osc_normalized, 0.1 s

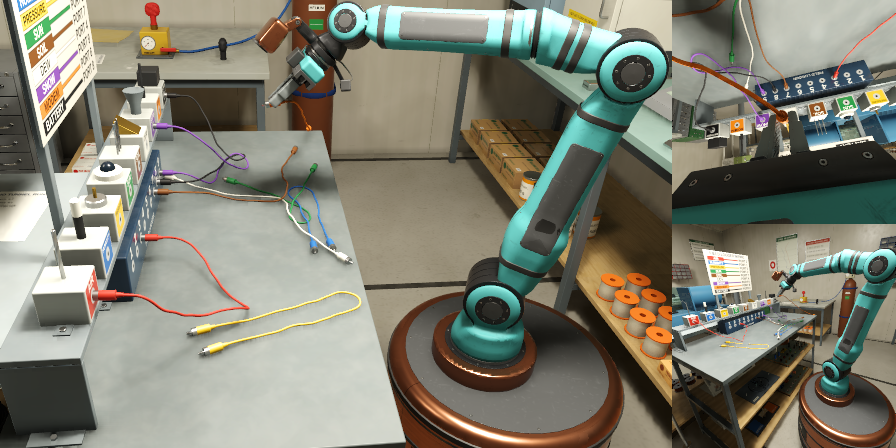R 583 -147 1072, 71 3 -70, -4 100 0, 13. Base. Camera 594 1147 1521, -10 -86 -51, -99 10 4

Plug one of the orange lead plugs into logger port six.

[0.131, 0.071, -0.118, 0.025, -0.032, 0.005, 1.00, 0.000, 0.000, 0.000]
